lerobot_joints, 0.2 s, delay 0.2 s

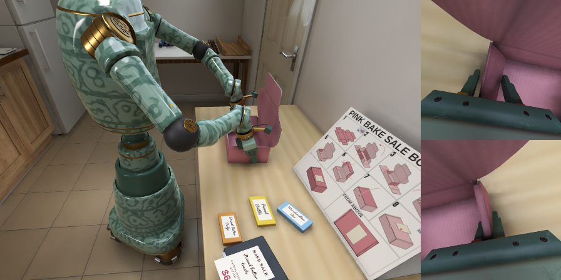R joints 46 37 -67 91 57 -82 81, 510 -215 21, 35 -3 -94, -7 -100 1, 9. L joints 68 9 -97 74 66 -77 95, 525 12 39, 37 -2 -93, -8 -100 -1, 48. Torso joints 374. Base. Camera 257 -899 603, 9 82 -57, 100 -10 1
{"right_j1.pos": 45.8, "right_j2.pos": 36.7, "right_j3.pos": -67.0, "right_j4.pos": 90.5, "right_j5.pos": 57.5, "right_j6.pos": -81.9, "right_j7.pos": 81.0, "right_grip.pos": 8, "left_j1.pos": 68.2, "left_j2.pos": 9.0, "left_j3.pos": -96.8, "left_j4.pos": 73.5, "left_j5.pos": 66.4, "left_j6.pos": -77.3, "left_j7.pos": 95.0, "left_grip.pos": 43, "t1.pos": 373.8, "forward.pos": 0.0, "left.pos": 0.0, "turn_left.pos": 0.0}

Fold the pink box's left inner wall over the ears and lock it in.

{"right_j1.pos": 45.3, "right_j2.pos": 36.2, "right_j3.pos": -67.4, "right_j4.pos": 89.2, "right_j5.pos": 56.3, "right_j6.pos": -80.7, "right_j7.pos": 80.6, "right_grip.pos": 4, "left_j1.pos": 67.6, "left_j2.pos": 8.3, "left_j3.pos": -97.4, "left_j4.pos": 70.3, "left_j5.pos": 65.7, "left_j6.pos": -77.3, "left_j7.pos": 93.6, "left_grip.pos": 33, "t1.pos": 373.2, "forward.pos": 0.0, "left.pos": -0.1, "turn_left.pos": 0.0}
